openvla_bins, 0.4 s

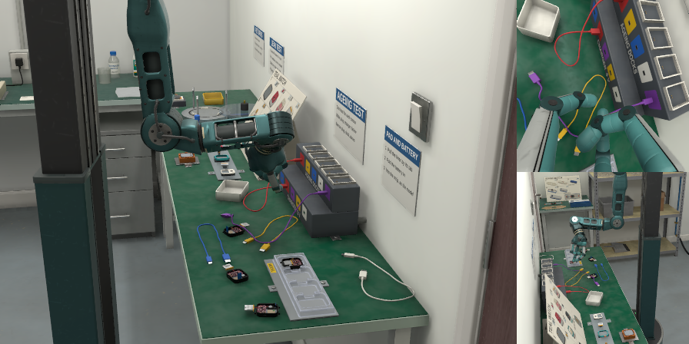R 50 23 1754, 28 58 76, 88 17 -45, 22, tips 0 -19 146, -18 -11 99, -16 9 152. Base. Camera 775, 1 -94 -35

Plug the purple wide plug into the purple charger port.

91 131 141 111 93 83 38 128 128 128 128 128 128 128 128 128 128 128 128
